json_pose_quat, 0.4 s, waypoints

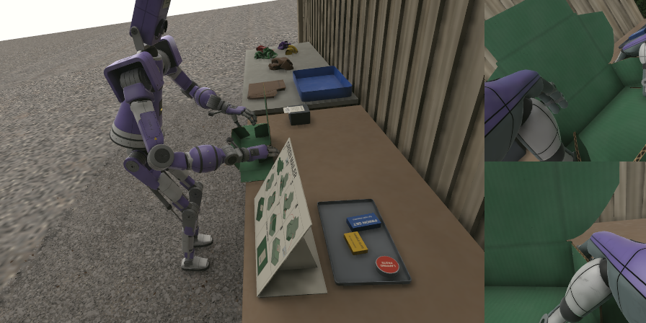R 524 -112 805, 30 68 -67, 95 -13 29, 96, tips 26 -14 123, 21 99 126, 4 106 125, -13 107 122. L 442 74 873, 46 -20 -86, -79 35 -50, 70, tips 13 -4 124, 21 -89 126, 4 -89 125, -12 -90 122. Base. Camera 541 -1317 1532, -9 84 -53, 99 3 -13
{"right": {"position": [0.524, -0.112, 0.805], "rotation": [0.150, -0.647, -0.644, -0.379], "gripper": 0.096, "thumb": [0.026, -0.014, 0.123], "index": [0.021, 0.099, 0.126], "middle": [0.004, 0.106, 0.125], "ring": [-0.013, 0.107, 0.122]}, "left": {"position": [0.442, 0.074, 0.873], "rotation": [0.142, -0.525, 0.810, -0.218], "gripper": 0.070, "thumb": [0.013, -0.004, 0.124], "index": [0.021, -0.089, 0.126], "middle": [0.004, -0.089, 0.125], "ring": [-0.012, -0.090, 0.122]}, "base": [0.000, 0.000, 0.000]}

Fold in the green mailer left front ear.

{"right": {"position": [0.521, -0.110, 0.790], "rotation": [0.129, -0.640, -0.656, -0.379], "gripper": 0.085, "thumb": [-0.010, -0.007, 0.119], "index": [0.023, 0.097, 0.126], "middle": [0.005, 0.106, 0.125]}, "left": {"position": [0.422, 0.040, 0.861], "rotation": [0.141, -0.525, 0.810, -0.220], "thumb": [0.016, -0.005, 0.125], "index": [0.021, -0.091, 0.126], "middle": [0.004, -0.091, 0.125], "ring": [-0.012, -0.092, 0.122]}}
